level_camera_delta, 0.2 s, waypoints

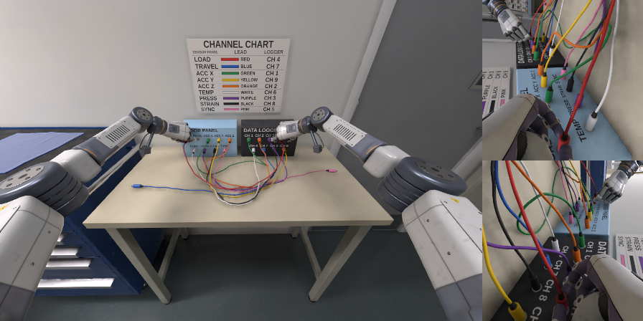R 185 339 686, -2 69 72, -100 0 -3, 3, tips 20 34 106, 20 58 108, 6 45 63, -10 43 56, -22 42 51. L -252 338 680, 0 69 72, -100 0 0, 3, tips 19 -33 107, 19 -57 107, 7 -45 63, -10 -43 56, -22 -42 51. Base. Head 0 34. Camera 437, 0 55 83, 100 0 0

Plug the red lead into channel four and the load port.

R503504510500501500497t500519490i502481487m500499501r500500500l500500500 L498504510500499500497t500480488i504518488m500500500r500499500l500500501 B500500500 E501501
